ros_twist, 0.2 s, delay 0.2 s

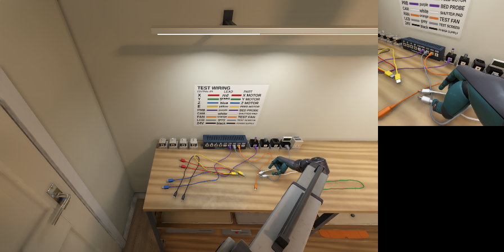R 446 -480 903, 11 49 -87, 98 -20 1, 11, tips 15 27 121, 15 69 123, 6 36 87, -8 31 78, -18 32 70. Base. Camera 34 144 1704, 74 -23 -64, -30 -95 0

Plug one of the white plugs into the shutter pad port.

twist: {linear: {x: -0.005, y: 0.047, z: -0.056}, angular: {x: 0.00, y: -0.02, z: 0.02}}
gripper: {position: 0.008}
thumb: {thumb_x: 0.001, thumb_y: -0.009, thumb_z: 0.000}
index: {index_x: 0.001, index_y: -0.002, index_z: 0.000}
middle: {middle_x: 0.000, middle_y: 0.000, middle_z: 0.000}
ring: {ring_x: 0.000, ring_y: 0.000, ring_z: 0.000}
little: {little_x: 0.000, little_y: 0.000, little_z: 0.000}
cmd_vel: {linear: {x: 0.000, y: 0.000}, angular: {z: 0.00}}
